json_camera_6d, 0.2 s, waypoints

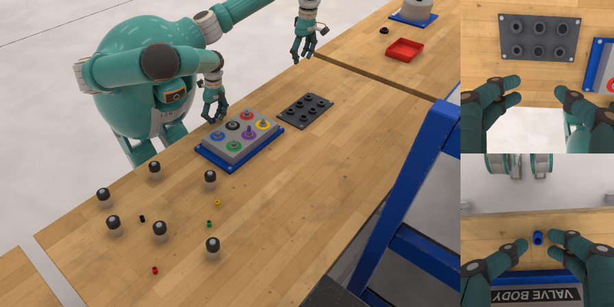R -58 -131 1310, 0 71 70, 68 -51 52, 22, tips 0 -20 145, 12 20 146, -12 20 146. L 252 -343 1253, 1 71 70, -69 52 -51, 40, tips 0 29 145, 12 -28 147, -12 -27 146. Base. Camera 1700, -2 -72 -70
{"right": {"position": [-0.058, -0.131, 1.310], "rotation": [-0.729, -0.481, 0.487, 0.685, -0.511, 0.520], "gripper": 0.022, "thumb": [0.000, -0.020, 0.145], "index": [0.012, 0.020, 0.146], "middle": [-0.012, 0.020, 0.146]}, "left": {"position": [0.252, -0.343, 1.253], "rotation": [0.727, 0.473, -0.497, -0.686, 0.516, -0.512], "gripper": 0.040, "thumb": [0.000, 0.029, 0.145], "index": [0.012, -0.028, 0.147], "middle": [-0.012, -0.027, 0.146]}, "base": [0.000, 0.000, 0.000]}

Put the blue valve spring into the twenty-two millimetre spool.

{"right": {"position": [-0.057, -0.128, 1.313], "rotation": [-0.729, -0.479, 0.489, 0.684, -0.512, 0.519], "gripper": 0.011, "thumb": [0.000, -0.016, 0.144], "index": [0.012, 0.017, 0.145], "middle": [-0.012, 0.017, 0.145]}, "left": {"position": [0.252, -0.342, 1.253], "rotation": [0.727, 0.474, -0.497, -0.687, 0.516, -0.512], "gripper": 0.040, "thumb": [0.000, 0.029, 0.145], "index": [0.012, -0.028, 0.147], "middle": [-0.012, -0.027, 0.146]}, "base": [0.000, 0.000, 0.000]}
